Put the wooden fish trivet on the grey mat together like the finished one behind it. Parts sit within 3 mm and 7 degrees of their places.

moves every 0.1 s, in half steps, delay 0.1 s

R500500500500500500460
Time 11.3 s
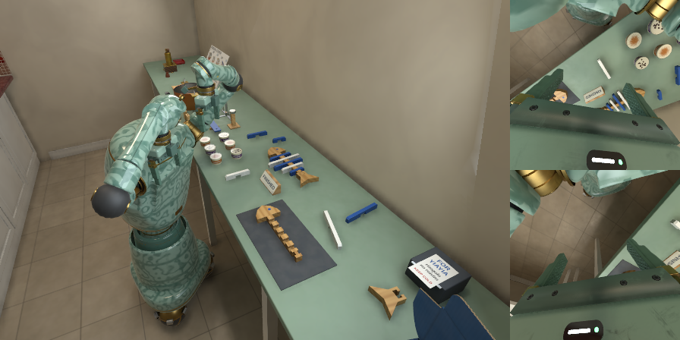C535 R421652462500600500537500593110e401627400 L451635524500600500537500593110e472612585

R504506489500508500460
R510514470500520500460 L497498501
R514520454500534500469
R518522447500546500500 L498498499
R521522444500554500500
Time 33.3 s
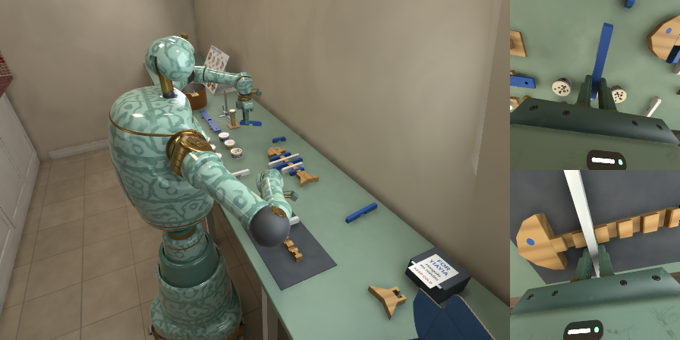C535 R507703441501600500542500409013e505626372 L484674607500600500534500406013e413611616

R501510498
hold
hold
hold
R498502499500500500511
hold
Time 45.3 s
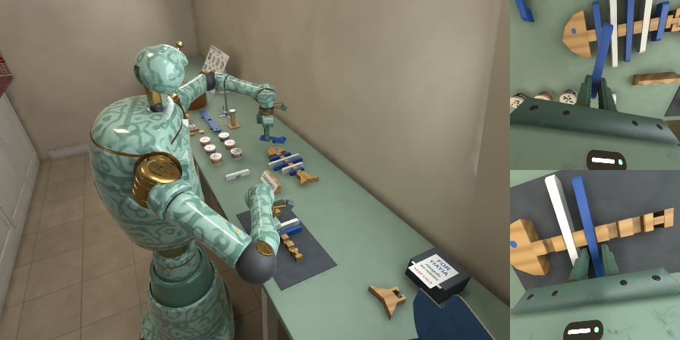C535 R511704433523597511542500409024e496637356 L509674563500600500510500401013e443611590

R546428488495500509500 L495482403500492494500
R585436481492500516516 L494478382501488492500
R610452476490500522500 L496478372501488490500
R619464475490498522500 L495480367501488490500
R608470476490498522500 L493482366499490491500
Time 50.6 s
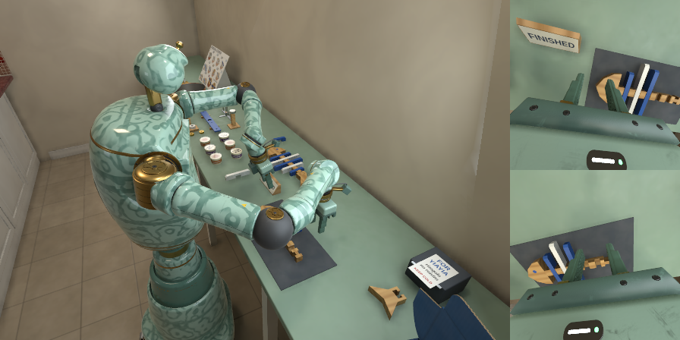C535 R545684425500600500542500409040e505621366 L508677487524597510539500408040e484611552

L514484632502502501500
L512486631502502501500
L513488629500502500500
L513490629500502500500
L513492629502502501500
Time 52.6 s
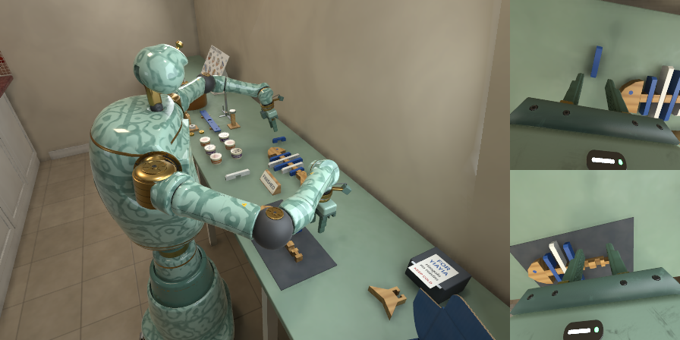C535 R545684425500600500542500409040e505621366 L522688610525597508531500405040e440616591

hold
L499500497
hold
hold
L499524496
L500546494
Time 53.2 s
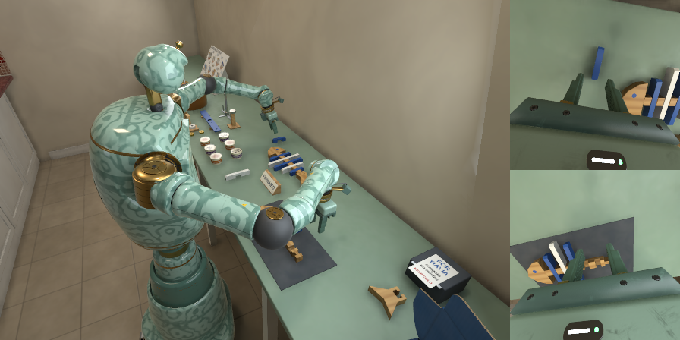C535 R545684425500600500542500409040e505621366 L522689610525597508531500405040e440616591

L499548496
L499536497
L499530497
L498528499
L498524499
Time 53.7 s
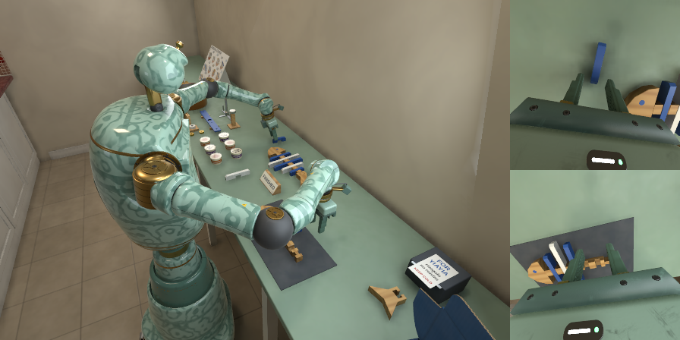C535 R545684425500600500542500409040e505621366 L522699609525597508532500405040e442620590

L500518500
L500510500
hold
hold
L498500499500500500460
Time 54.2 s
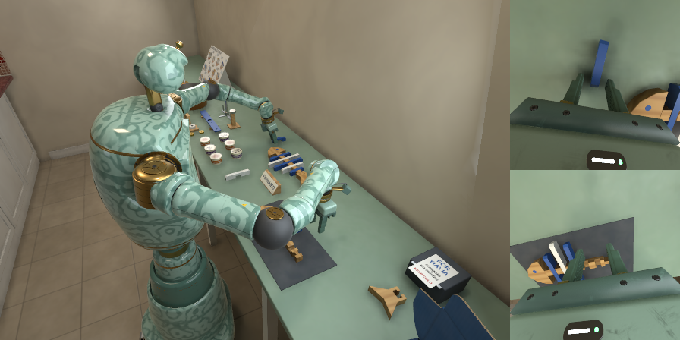C535 R545684425500600500542500409040e505621366 L522704609525597508532500405040e443622589

hold
hold
hold
L500498500
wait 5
L498498499
hold
hold
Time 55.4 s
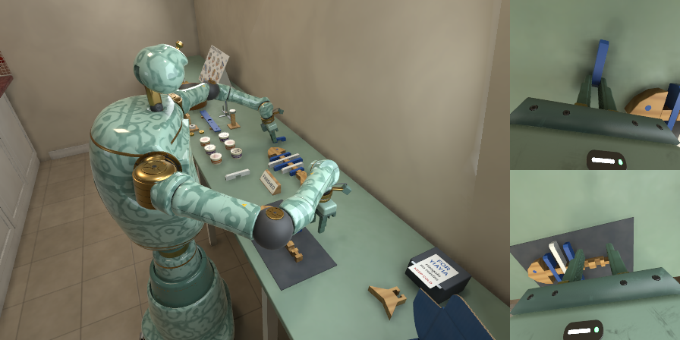C535 R545684425500600500542500409040e505621366 L522704609525597508532500405013e443622589

hold
L499468497
L498438493
L491410476498500506500
L485400457496500511500
L478398435495500515500
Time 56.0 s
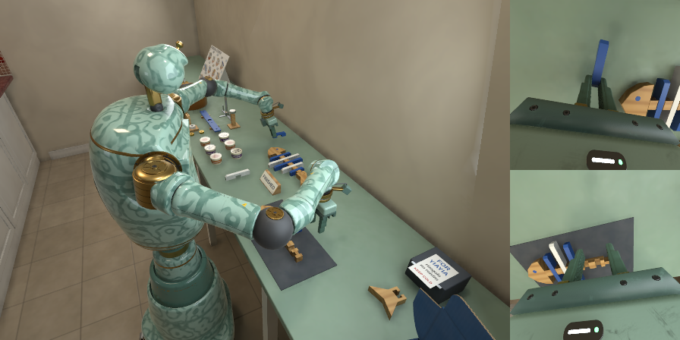C535 R545684425500600500542500409040e505621366 L521693607524597508531500405013e440617591

L472406421494500517500
L468416409493500521500
L466422404492500523500
L470430416492500523500
L476440435493500519500e518466491
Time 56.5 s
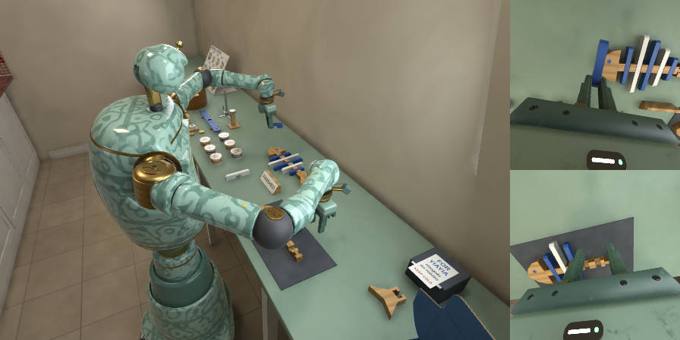C535 R545684425500600500542500409040e505621366 L514669587509600503531500405013e437608592

L488462462
L494486485498500506500
hold
hold
hold
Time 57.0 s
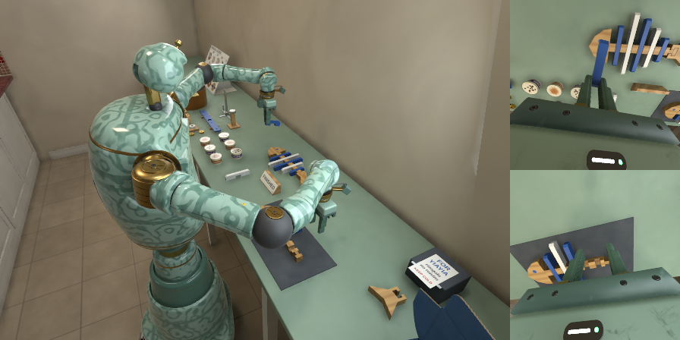C535 R545684425500600500542500409040e505621366 L511661578500600500531500405013e440603590

B499496501
B498489504
B497481508
B496474511
B495466513
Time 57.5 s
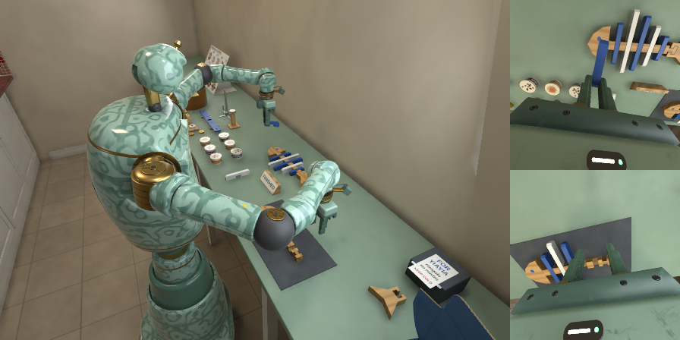C535 R546684422500600500544500410040e507621361 L509661574500600500533500405013e437603584

B494460515
B494454518
B493450520
B492446521
B491443522
